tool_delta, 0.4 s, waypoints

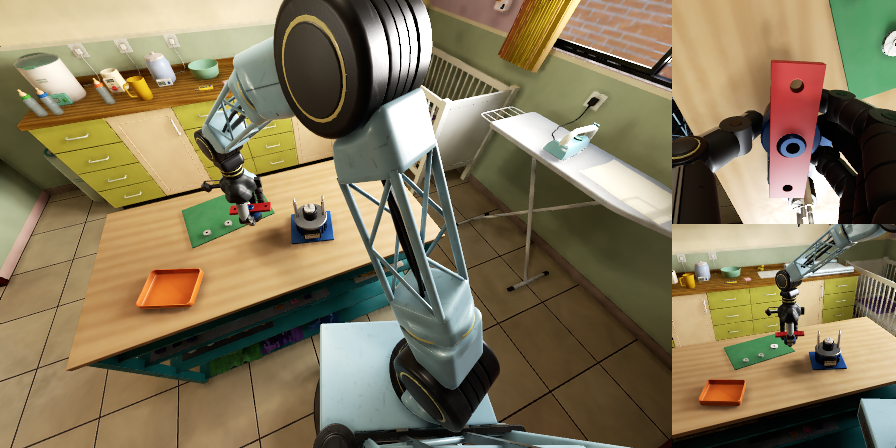R -285 612 512, 0 100 0, -12 0 99, 48, tips 0 -31 175, 30 24 176, 0 40 179, -30 25 176. Camera 784, 0 79 61, 100 0 0

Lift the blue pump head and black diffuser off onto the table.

R532493590500501500486t500519493i500498499m500478495r500496499
